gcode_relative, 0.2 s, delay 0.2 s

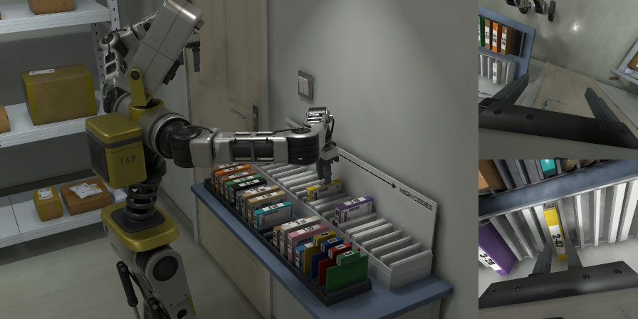R 500 -256 141, 14 -2 -99, 12 99 0, 25. L 380 360 396, 0 0 -100, 0 100 0, 110. Base. Camera -590 -1447 941, 50 76 -41, 83 -56 -3

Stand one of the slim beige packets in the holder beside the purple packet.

T1 G91 G1 X-13.5 Y9.1 Z23.7
